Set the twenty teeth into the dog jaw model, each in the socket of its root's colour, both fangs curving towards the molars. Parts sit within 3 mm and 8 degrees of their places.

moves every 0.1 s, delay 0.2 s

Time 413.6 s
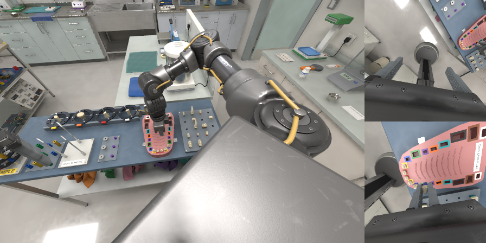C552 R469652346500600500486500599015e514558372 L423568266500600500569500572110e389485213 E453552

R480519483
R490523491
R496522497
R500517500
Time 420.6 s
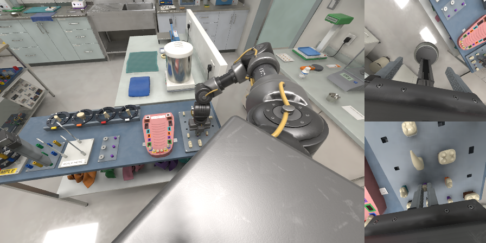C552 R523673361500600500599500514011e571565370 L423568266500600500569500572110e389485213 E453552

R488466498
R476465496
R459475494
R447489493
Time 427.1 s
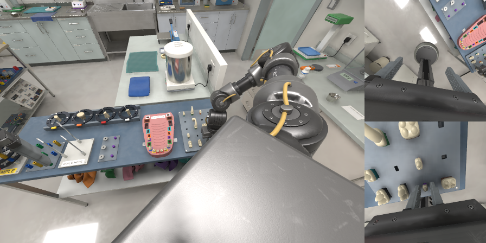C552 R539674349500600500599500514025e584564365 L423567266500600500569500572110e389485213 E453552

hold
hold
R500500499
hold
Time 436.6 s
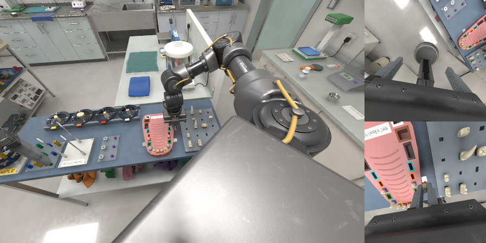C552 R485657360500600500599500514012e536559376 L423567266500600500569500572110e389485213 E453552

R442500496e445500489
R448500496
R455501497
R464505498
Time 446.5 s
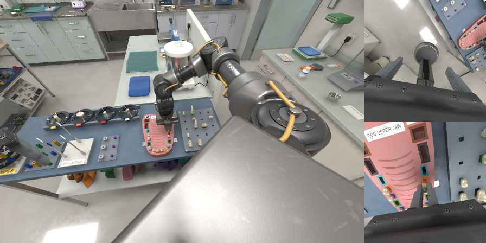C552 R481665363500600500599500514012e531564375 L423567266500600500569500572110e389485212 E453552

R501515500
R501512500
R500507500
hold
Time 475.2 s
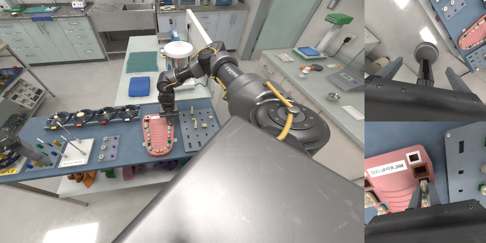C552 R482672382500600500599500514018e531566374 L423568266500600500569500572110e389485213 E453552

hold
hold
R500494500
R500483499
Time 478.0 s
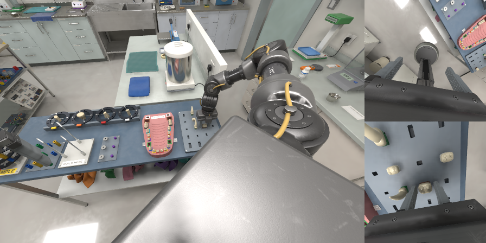C552 R535674377500600500599500515043e579563367 L423568266500600500569500572110e389485213 E453552

hold
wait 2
R500500500500500500460
R500500500500500500460
R500500500500500500460
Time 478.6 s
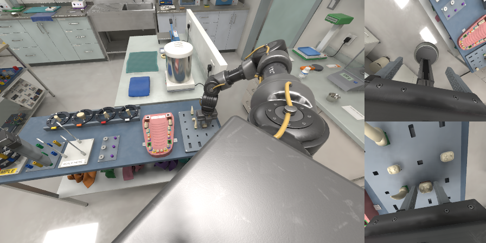C552 R535674377500600500599500514043e579563367 L423568266500600500569500572110e389485213 E453552

R500500500500500500460
hold
hold
R499498499
R499493499
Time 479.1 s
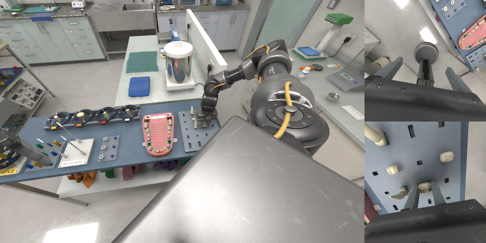C552 R535674377500600500599500514031e579563367 L423568266500600500569500572110e389485213 E453552

R499485500
R499476500
R499467499
R498457500e512482496
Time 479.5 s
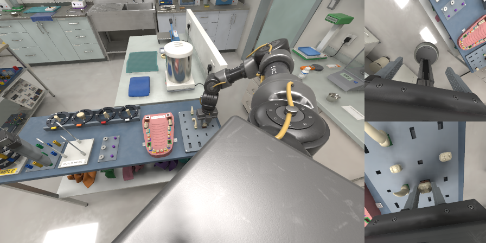C552 R535669377500600500599500515031e581561366 L423568266500600500569500572110e389485212 E453552

R488456501
R472462503
R457475504
R446488505
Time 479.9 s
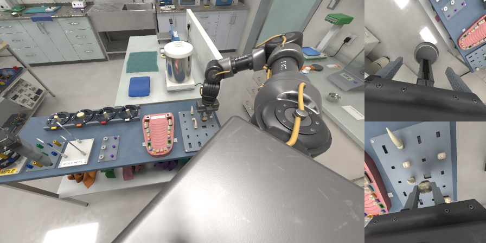C552 R530652378500600500599500514031e582555367 L422568266500600500569500572110e388485213 E453552

R442497506
R442500506
R444500505
R443499505e443497508
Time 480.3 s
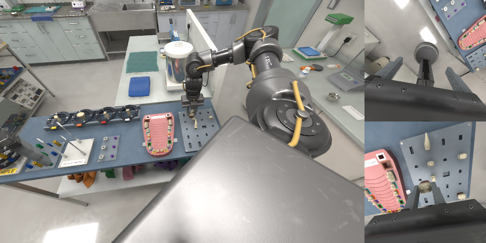C552 R508649380501600500599499514031e562554373 L423568266500600500569500572110e389485212 E453552

R443499505
R442499505
R443500505
R443500506
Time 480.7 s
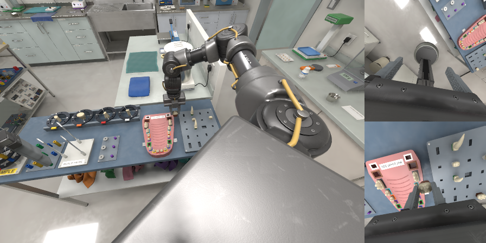C552 R485650382501600500599500514031e538554376 L423568266500600500569500572110e389485213 E453552

R444500506
R444500505
R446502504
R451507504
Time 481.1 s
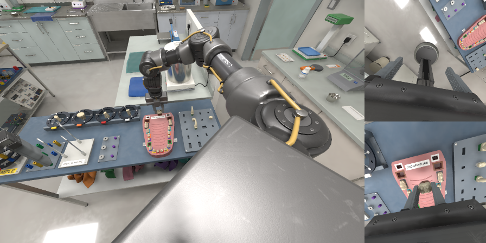C552 R462650385500600499599500515031e515555372 L423568266500600500569500572110e389485213 E453552

R460515504
R474523503
R487527502
R496525501
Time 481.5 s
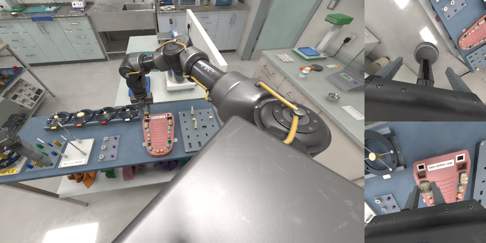C552 R446655386501600500599499515031e497561365 L423568266500600500569500572110e389485213 E453552

R500519501
R501513500
R500507500
hold
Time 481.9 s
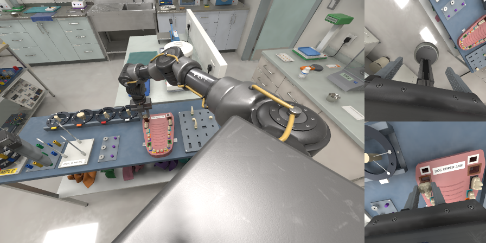C552 R444663386500600500599500514031e493567362 L423568266500600500569500572110e389485213 E453552

hold
hold
hold
hold
hold
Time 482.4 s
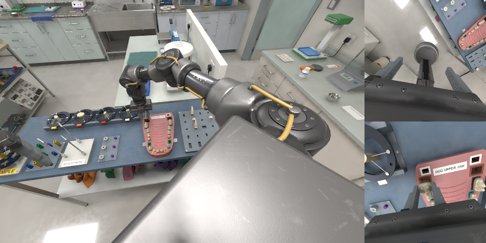C552 R444664386500600500599500515031e493567361 L423568266500600500569500572110e389485213 E453552

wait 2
R501504500
R501508501
R501513501
R500515500
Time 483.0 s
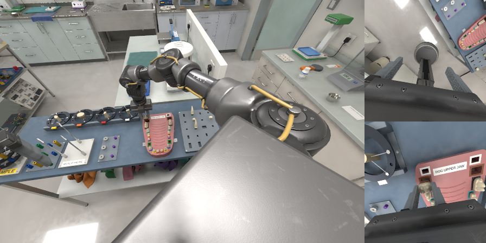C552 R444665387500600500599500514031e493568361 L423568266500600500569500572110e389485213 E453552

R501515500
R500512500
R500507500
hold
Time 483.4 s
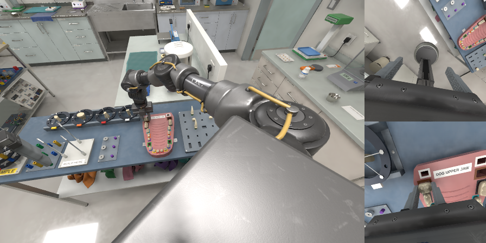C552 R445671387500600500599500514031e491572359 L423568266500600500569500572110e389485213 E453552

hold
hold
R500501500500500500511
hold
hold
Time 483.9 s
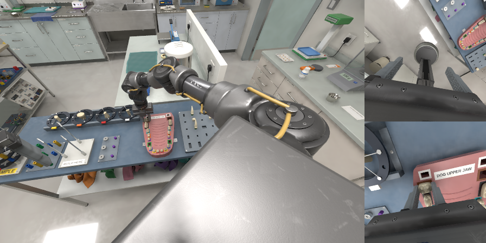C552 R444672387500600500599500515031e491573359 L423568266500600500569500572110e389485213 E453552

hold
R500498500
R500488500
R503477499
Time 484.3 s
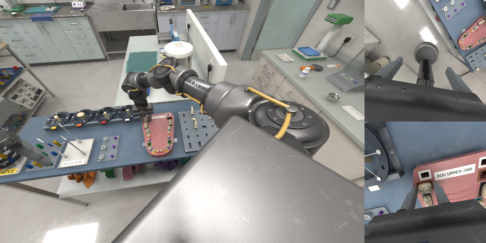C552 R444672387500600500599500515042e491573359 L423568266500600500569500572110e389485213 E453552

R515470495e529472521
R530470490
R546481486
R554492483
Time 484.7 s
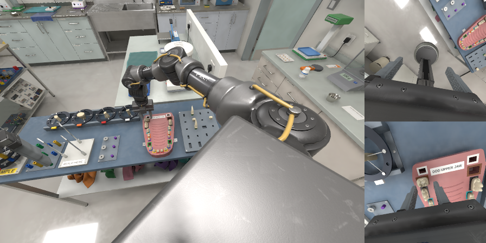C552 R450662385500600500599500515042e502563367 L423568266500600500569500572110e389485213 E453552

R559499481
R558500481
R557500481
R557500481e554496506
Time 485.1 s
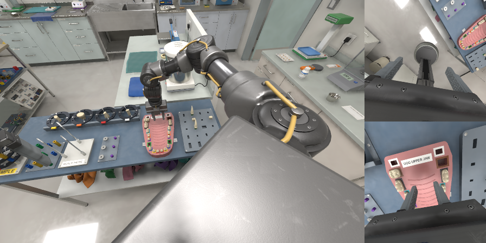C552 R472660377500600501599500514042e525561374 L423568266500600500569500572110e389485212 E453552

R558500480e554495503
R557500481
R558500481
R559501481
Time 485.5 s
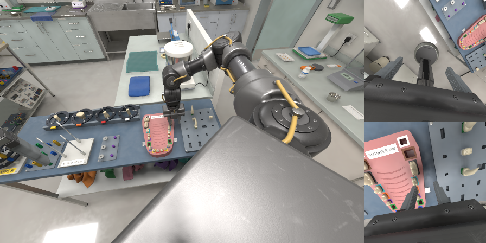C552 R495658370500600501599500515042e548558376 L423566266500600500569500572110e389485212 E453552

R557501481
R557500481e555498485
R557500481e555497481
R557500481500500500503e555495477
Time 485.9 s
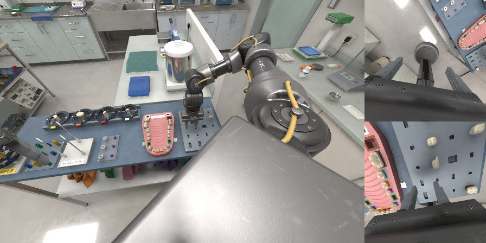C552 R519659362500600500599500514042e571559371 L423567266500600500569500572110e389485212 E453552

R558501481
R556501482
R551510483
R542519486
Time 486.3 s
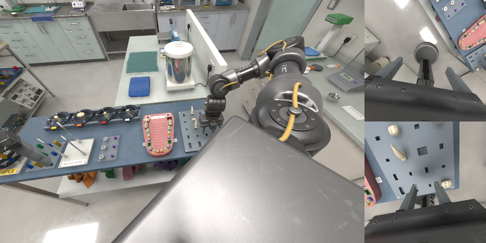C552 R542660354500600500599500514045e594558360 L423568266500600500569500572110e389485213 E453552

R525528492
R509530497
R500525500
R499517501
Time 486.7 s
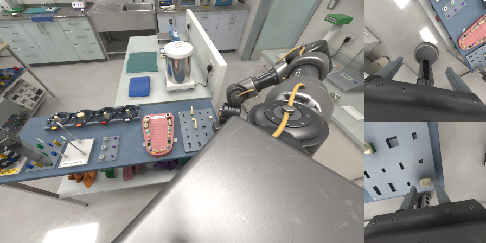C552 R553670351500600500599500514045e599559356 L422568266500600500569500572110e389485213 E453552

R500508500
hold
hold
hold
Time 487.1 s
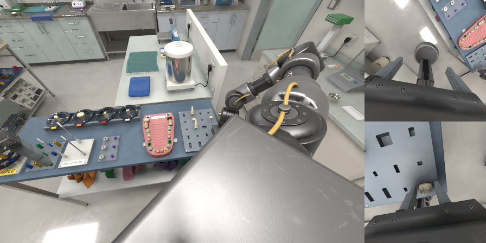C552 R553674350500600500599500515045e598561357 L423568266500600500569500572110e389485213 E453552

hold
hold
hold
R499500500
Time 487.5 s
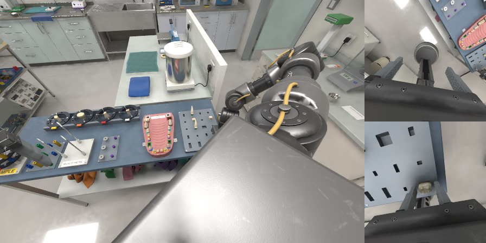C552 R553674350500600500599500514045e598561357 L423568266500600500569500572110e389485213 E453552

hold
R499500500
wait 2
R500500500500500500493
hold
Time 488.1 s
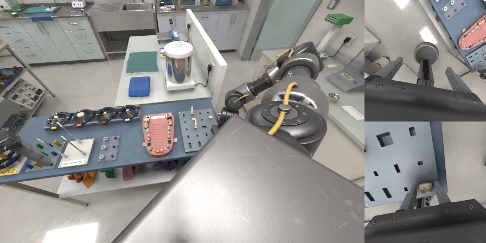C552 R553674351500600500599500514045e597561357 L423568266500600500569500572110e389485213 E453552

R501500500
hold
R500499500500500500462
hold
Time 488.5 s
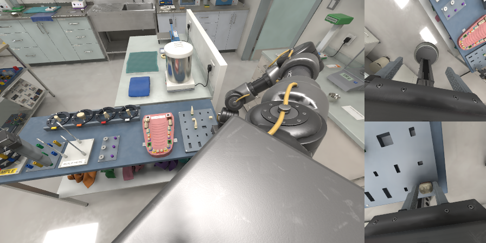C552 R553674351500600500599500514038e597561357 L423568266500600500569500572110e389485213 E453552

hold
R500500500
R500498500
R500493500
R500485499
R500477499
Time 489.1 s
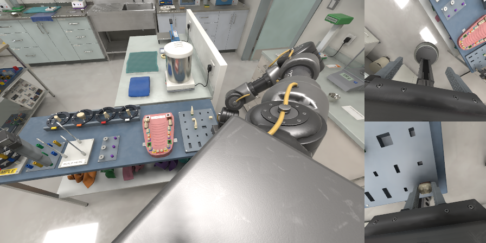C552 R553674351500600500599500514031e598560357 L423568266500600500569500572110e389485213 E453552

R497468501
R492459504
R482459510
R469466517
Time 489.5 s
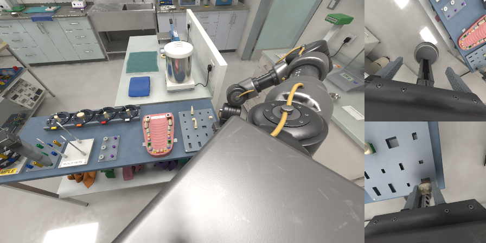C552 R552663351499600500599501514031e603557353 L423568266500600500569500572110e389485213 E453552

R457478523
R451490528
R448498529
R449500528
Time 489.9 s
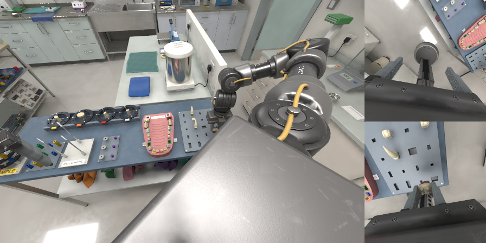C552 R539651358499600500599500514031e592557361 L423568266500600500569500572110e389485213 E453552

R450499527e449499523
R450499527e448498520
R450499527e449501516
R451500527e452502512
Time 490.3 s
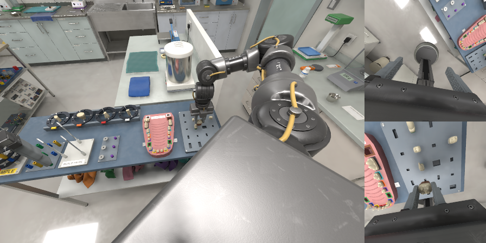C552 R519651370500600500599500514031e571557371 L423568266500600500569500572110e389485212 E453552

R450500528
R450500528
R452501526
R455503524
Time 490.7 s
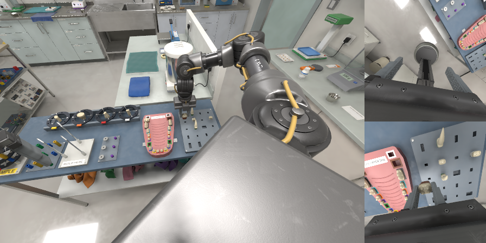C552 R499651381500600500599500514031e551558375 L423568266500600500569500572110e389485213 E453552

R464511519
R475520514
R487525508
R495524504
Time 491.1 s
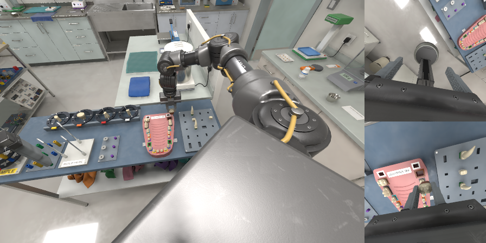C552 R482654390500600500599500515031e534561375 L423568266500600500569500572110e389485213 E453552

R500519501
R501513500
R501507499
hold
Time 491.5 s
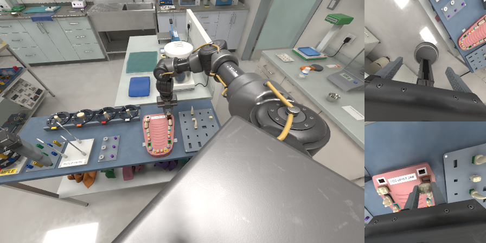C552 R480663392500600500599500514031e531566374 L423568266500600500569500572110e389485213 E453552

hold
hold
hold
hold
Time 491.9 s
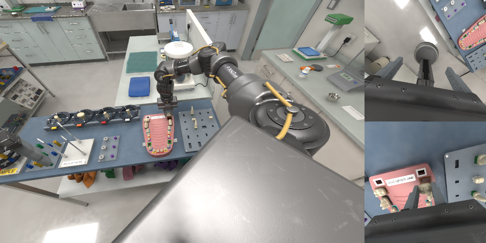C552 R480664392500600500599500515031e531567374 L423568266500600500569500572110e389485213 E453552

hold
hold
R501500499
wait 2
R500499500
hold
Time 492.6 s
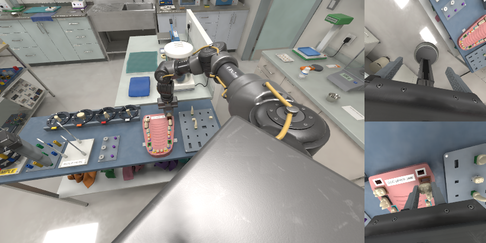C552 R480664392500600500599500514031e531567374 L423568266500600500569500572110e389485213 E453552

R500501501
R500506501
R500511501
R500515501
R500515500
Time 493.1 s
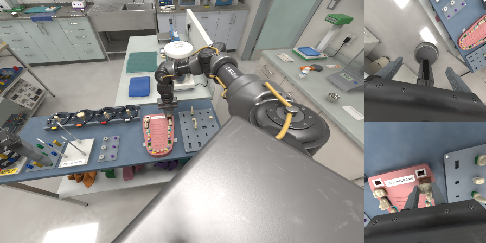C552 R480667392500600500599500514031e530568374 L423568266500600500569500572110e389485213 E453552

R500513500
R500509500
hold
R500501500
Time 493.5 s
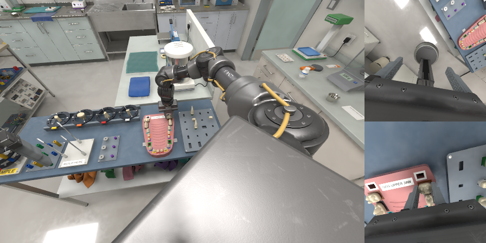C552 R480672392500600500599500515031e529571373 L423568266500600500569500572110e389485213 E453552

hold
hold
R500500500500500500511
hold
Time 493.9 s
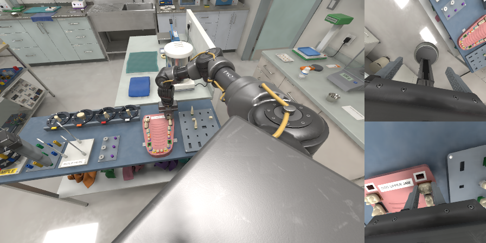C552 R480672392500600500599500515031e529571373 L423568266500600500569500572110e389485213 E453552

hold
hold
R500494500
R500483500e503486503
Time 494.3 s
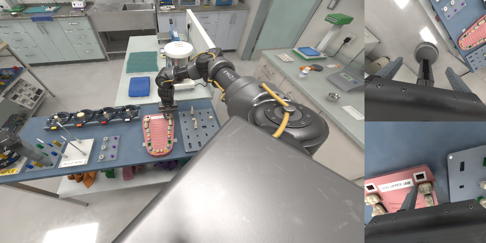C552 R480672392500600500599500515042e529571373 L423568266500600500569500572110e389485213 E453552

R507471500
R519464498
R536470497500500499497
R550484496
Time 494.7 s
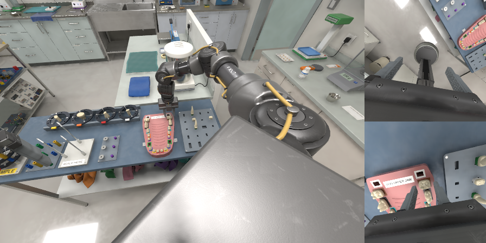C552 R483662392500600500599500515042e535564375 L423568266500600500569500572110e389485213 E453552

R558497496499500500495
R560501496
R556508497
R547519496
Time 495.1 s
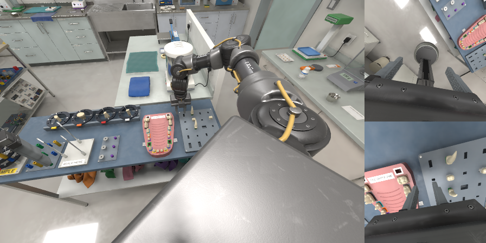C552 R505658390500600500599500515036e556561374 L423568266500600500569500572110e389485213 E453552

R533529497
R517532498
R505529500
R501521500
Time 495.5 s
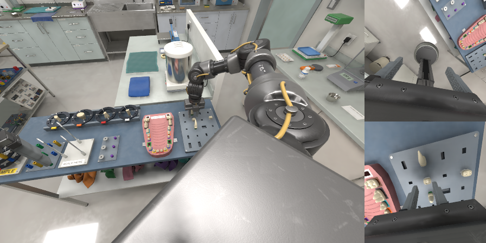C552 R519668389500600500599500515036e566565372 L423568266500600500569500572110e389485213 E453552

R500512500
hold
R500500500
hold
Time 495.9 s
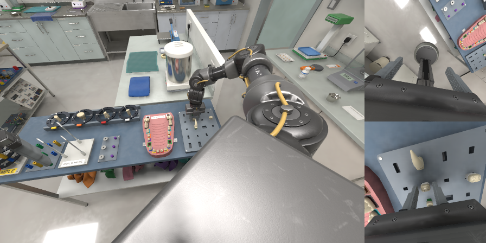C552 R519674389500600500599500515036e565568372 L423568266500600500569500572110e389485212 E453552

hold
R500500500500500500464
hold
hold
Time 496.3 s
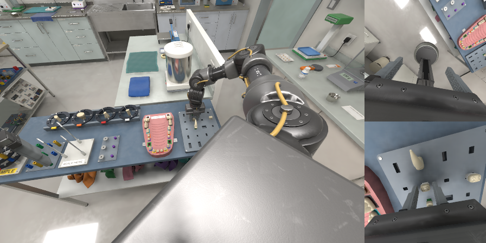C552 R519674389500600500599500515036e565568372 L423568266500600500569500572110e389485213 E453552

hold
hold
hold
hold
hold
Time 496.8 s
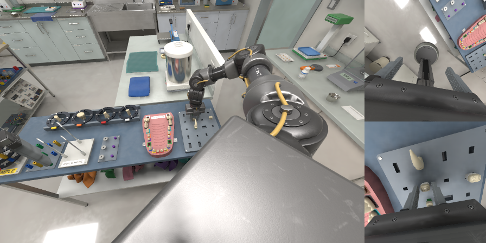C552 R519674389500600500599500515023e565568372 L423568266500600500569500572110e389485213 E453552

R500499500
R500495500
R499489500
R499479500e504487501
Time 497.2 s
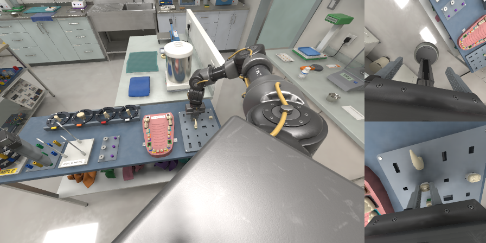C552 R520674389500600500599500515022e565567372 L423568266500600500569500572110e389485213 E453552

R497470500
R486465500
R473466501
R455476502
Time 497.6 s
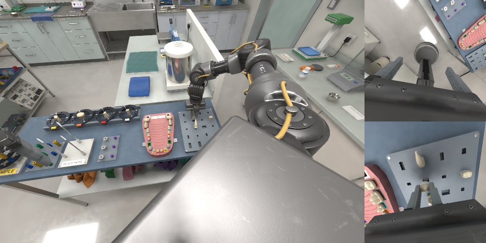C552 R518663390500600500599500514022e567562372 L423568266500600500569500572110e389485213 E453552

R445490503
R439498503
R439500504
R440500504
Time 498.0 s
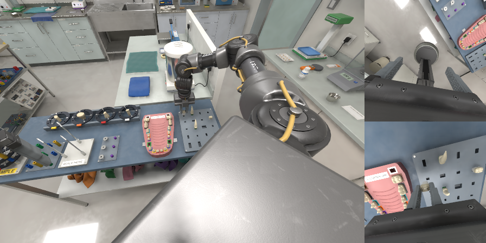C552 R497657391500600499599500515022e550561375 L423568266500600500569500572110e389485213 E453552

R440500503e439501496
R441500503
R440499503
R443500503
